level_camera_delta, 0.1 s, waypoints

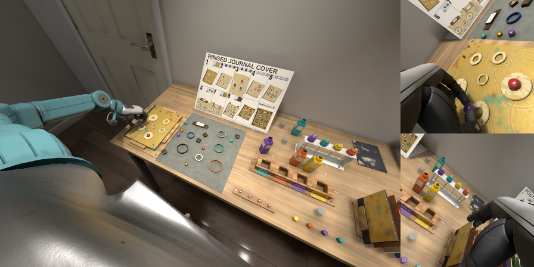R 446 369 40, 0 100 0, 56 0 83, 96, tips 15 -12 123, 21 106 124, 4 106 125. L -299 557 511, 0 100 0, -73 0 -69, 4, tips 18 -33 106, 18 -59 108, 7 -44 63. Base. Head 34 51. Camera 598, 0 78 63, 100 0 0

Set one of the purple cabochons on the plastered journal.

R500500500500500500500 L501520500499501500496t500491495i502511494m500500500 B500500500 E497500
